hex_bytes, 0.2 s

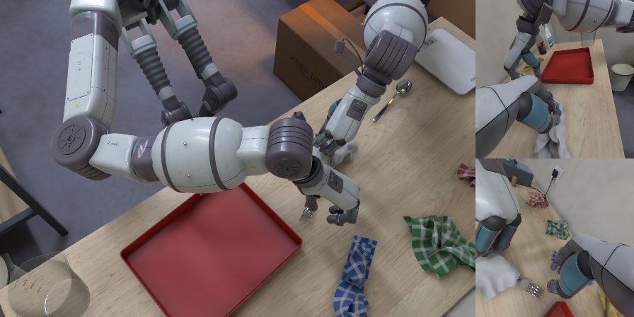R 190 847 362, -8 100 0, 95 7 -30, 24, tips 21 36 154, 29 80 155, 6 80 155. L 201 846 541, -26 95 14, 31 -5 95, 0, tips 22 -52 152, 31 -65 154, 7 -63 154. Base. Camera 1790, 0 87 50, 100 0 0

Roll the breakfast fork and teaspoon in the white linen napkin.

80A7CC81575F81A7C9CC28008008008008008008008008007C57F17D07BF9127F4FFF800800800800800800800800800800800800
